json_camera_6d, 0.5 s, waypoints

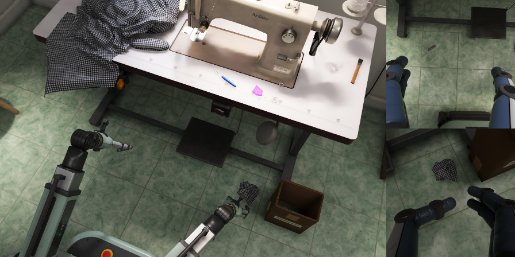R 212 351 1529, 38 3 92, 73 60 -33, 18, tips 0 -1 131, 12 35 146, -12 35 147. L -326 50 1338, 18 5 98, 92 33 -18, 126, tips 0 75 145, 12 -74 147, -12 -74 147. Camera 1716, 0 -49 -87
{"right": {"position": [0.212, 0.351, 1.529], "rotation": [0.561, -0.801, -0.207, 0.733, 0.598, -0.325], "gripper": 0.018, "thumb": [0.000, -0.001, 0.131], "index": [0.012, 0.035, 0.146], "middle": [-0.012, 0.035, 0.147]}, "left": {"position": [-0.326, 0.050, 1.338], "rotation": [0.337, -0.941, -0.012, 0.925, 0.333, -0.183], "gripper": 0.126, "thumb": [0.000, 0.075, 0.145], "index": [0.012, -0.074, 0.147], "middle": [-0.012, -0.074, 0.147]}}

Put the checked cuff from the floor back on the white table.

{"right": {"position": [0.214, 0.352, 1.534], "rotation": [0.532, -0.824, -0.194, 0.756, 0.565, -0.330], "gripper": 0.004, "thumb": [0.000, 0.013, 0.124], "index": [0.012, 0.034, 0.146], "middle": [-0.012, 0.034, 0.147]}, "left": {"position": [-0.326, 0.050, 1.338], "rotation": [0.337, -0.941, -0.012, 0.925, 0.333, -0.183], "gripper": 0.126, "thumb": [0.000, 0.075, 0.145], "index": [0.012, -0.074, 0.147], "middle": [-0.012, -0.074, 0.147]}}
